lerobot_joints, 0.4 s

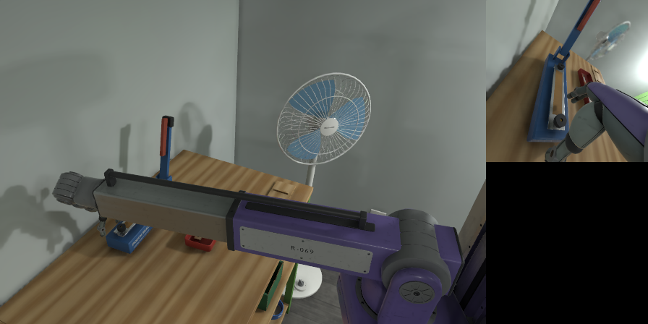R joints 14 87 306 -33 -103 116, 769 -281 93, 0 -1 -100, -67 -74 0, 93, tips 15 -10 122, 24 104 119, 6 105 123, -9 32 78, -18 32 70. Torso joints 646. Base. Camera 385 493 860, 3 -83 -56, -100 -6 4
{"j1.pos": 13.8, "j2.pos": 87.1, "j3.pos": 306.4, "j4.pos": -33.1, "j5.pos": -103.3, "j6.pos": 115.5, "grip.pos": 100, "thumb_x.pos": 14.8, "thumb_y.pos": -9.8, "thumb_z.pos": 121.9, "index_x.pos": 24.0, "index_y.pos": 103.6, "index_z.pos": 118.9, "middle_x.pos": 6.3, "middle_y.pos": 104.7, "middle_z.pos": 122.9, "ring_x.pos": -8.8, "ring_y.pos": 31.6, "ring_z.pos": 78.1, "little_x.pos": -18.0, "little_y.pos": 32.1, "little_z.pos": 69.8, "t1.pos": 645.6, "forward.pos": 0.0, "left.pos": 0.0, "turn_left.pos": 0.0}

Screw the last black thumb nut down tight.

{"j1.pos": 11.4, "j2.pos": 88.3, "j3.pos": 273.4, "j4.pos": -42.7, "j5.pos": -97.2, "j6.pos": 108.7, "grip.pos": 100, "thumb_x.pos": 14.8, "thumb_y.pos": -10.0, "thumb_z.pos": 121.8, "index_x.pos": 23.9, "index_y.pos": 103.7, "index_z.pos": 118.7, "middle_x.pos": 6.3, "middle_y.pos": 104.9, "middle_z.pos": 122.9, "ring_x.pos": -8.8, "ring_y.pos": 30.9, "ring_z.pos": 77.2, "little_x.pos": -17.8, "little_y.pos": 32.4, "little_z.pos": 70.7, "t1.pos": 645.6, "forward.pos": -0.1, "left.pos": 0.1, "turn_left.pos": 0.0}
